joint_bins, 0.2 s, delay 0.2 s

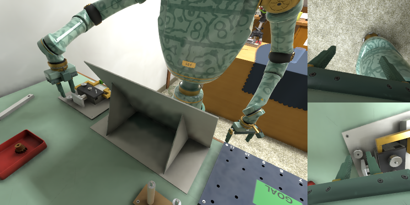R joints 35 60 -43 83 94 -94 -36, 436 -461 848, 0 1 -100, -98 22 0, 36. L joints -33 25 -12 87 30 -52 57, 80 333 587, 0 0 -100, 51 -86 0, 110. Torso joints 382. Base. Camera 818 139 1277, -72 -32 -61, -44 90 4

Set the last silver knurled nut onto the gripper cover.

128 128 128 128 128 128 128 83 128 128 128 128 128 128 128 255 128 128 128 128
